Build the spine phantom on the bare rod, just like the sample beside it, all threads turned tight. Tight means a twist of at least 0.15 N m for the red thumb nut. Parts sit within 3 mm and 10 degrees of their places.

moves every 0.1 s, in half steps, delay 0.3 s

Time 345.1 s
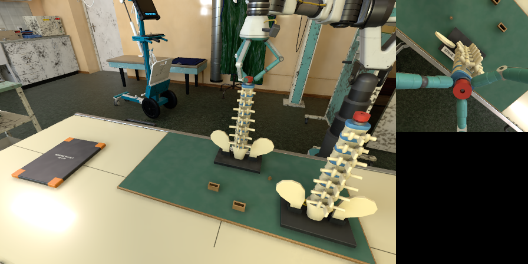C532 R540552406500600500400500493029t500479667i518511667m482510667e577488487

R504496500500440500500t500504500i496497500m504498500
hold
R504496500500506500500t500504500i496498500m504498500
R504496502500542500500t500501499i498499499m502499499
R504498502500586500500t500505497i494497496m507496496
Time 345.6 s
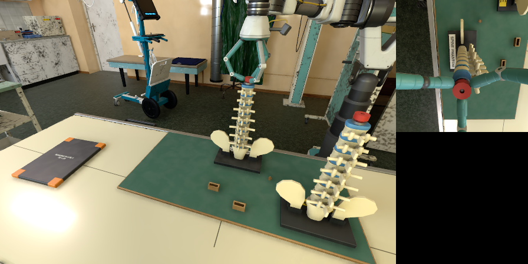C532 R540552406500600500425501434023t500482667i515509667m484509668e577488487

R504498502500622500500t500508495i490494494m511494494
R504498502500646500500t500509495i489494493m511493493e502496498
R504496502500656502500t500507496i490495495m510494495
R504496500500658502500t500508496i489494494m510494494
R504496500500658502500
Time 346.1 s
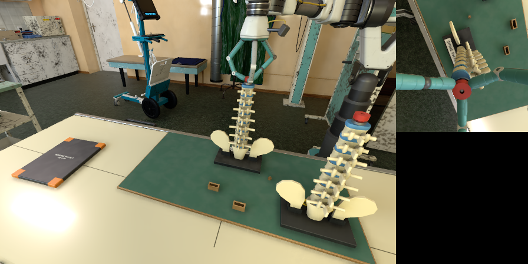C532 R540552406501600500400501495021t500484666i515508667m485508667e577488487

R504498502500660500500
R504498502500660500500m511494494
R504498502500660500500
R504498502500660500500
R506498503500660502500
